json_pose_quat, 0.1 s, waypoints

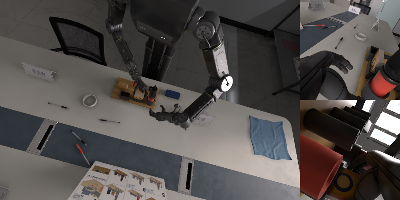R 306 46 79, 91 22 -35, -24 97 0, 54, tips 2 3 104, 20 68 105, 5 70 106, -8 36 47, -19 35 43. L 346 183 116, -59 -53 -62, -74 65 15, 58, tips 13 -4 105, 20 -75 105, 5 -75 105, -8 -33 55, -18 -33 50. Base. Camera 679 180 935, -41 -6 -91, -44 89 14
{"right": {"position": [0.306, 0.046, 0.079], "rotation": [0.568, -0.100, 0.814, 0.068], "gripper": 0.054, "thumb": [0.002, 0.003, 0.104], "index": [0.020, 0.068, 0.105], "middle": [0.005, 0.070, 0.106], "ring": [-0.008, 0.036, 0.047], "little": [-0.019, 0.035, 0.043]}, "left": {"position": [0.346, 0.183, 0.116], "rotation": [0.423, 0.400, -0.805, 0.117], "gripper": 0.058, "thumb": [0.013, -0.004, 0.105], "index": [0.020, -0.075, 0.105], "middle": [0.005, -0.075, 0.105], "ring": [-0.008, -0.033, 0.055], "little": [-0.018, -0.033, 0.050]}, "base": [0.000, 0.000, 0.000]}

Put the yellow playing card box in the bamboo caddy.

{"right": {"position": [0.308, 0.044, 0.076], "rotation": [0.563, -0.104, 0.817, 0.066], "gripper": 0.040, "thumb": [0.003, 0.027, 0.102], "index": [0.019, 0.054, 0.103], "middle": [0.005, 0.055, 0.102], "ring": [-0.008, 0.035, 0.047], "little": [-0.018, 0.036, 0.043]}, "left": {"position": [0.347, 0.183, 0.116], "rotation": [0.424, 0.400, -0.804, 0.118], "gripper": 0.059, "ring": [-0.008, -0.034, 0.056]}, "base": [0.000, -0.001, -0.001]}
